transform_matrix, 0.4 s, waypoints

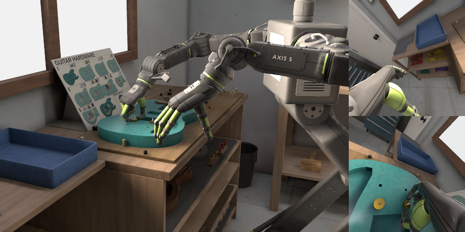R 577 -99 51, -1 -1 -100, 78 63 -1, 14, tips 16 26 107, 18 66 108, 6 45 63, -10 41 56, -22 42 51. L 419 421 184, 0 0 -100, -99 -11 0, 96, tips 15 12 123, 21 -106 124, 4 -106 125, -13 -107 122, -28 -104 102. Base. Camera 468 1281 496, -3 -96 -29, -100 3 1
right matrix: -0.630 0.777 -0.008 0.577 0.777 0.630 -0.006 -0.099 0.000 -0.011 -1.000 0.051; gripper: 0.014; thumb: 0.016 0.026 0.107; index: 0.018 0.066 0.108; middle: 0.006 0.045 0.063; ring: -0.010 0.041 0.056; little: -0.022 0.042 0.051
left matrix: 0.115 -0.993 -0.002 0.419 -0.993 -0.115 0.001 0.421 -0.001 0.002 -1.000 0.184; gripper: 0.096; thumb: 0.015 0.012 0.123; index: 0.021 -0.106 0.124; middle: 0.004 -0.106 0.125; ring: -0.013 -0.107 0.122; little: -0.028 -0.104 0.102
base: 0.000 0.000 0.000

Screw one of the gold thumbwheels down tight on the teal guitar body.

right matrix: -0.912 0.410 -0.007 0.579 0.410 0.912 0.005 -0.098 0.008 0.001 -1.000 0.050; gripper: 0.015; thumb: 0.017 0.026 0.107; index: 0.017 0.067 0.108; middle: 0.006 0.044 0.069; ring: -0.010 0.040 0.062; little: -0.021 0.040 0.056
left matrix: 0.115 -0.993 -0.005 0.419 -0.993 -0.115 0.007 0.421 -0.007 0.004 -1.000 0.184
